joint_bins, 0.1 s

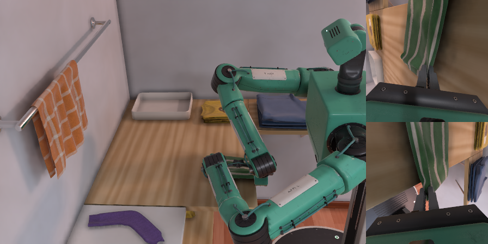R joints 101 -10 -117 110 110 -99 114, 330 -14 816, -1 -69 -73, -1 -73 69, 7. L joints 76 37 -93 113 90 -42 -112, 495 -20 815, -1 -69 -72, 2 72 -69, 4. Torso joints 531. Base. Camera 458 1233 1807, 11 -85 -51, -99 -9 -6

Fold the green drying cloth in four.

126 124 126 124 128 127 128 10 124 131 129 127 132 131 120 0 128 128 128 128
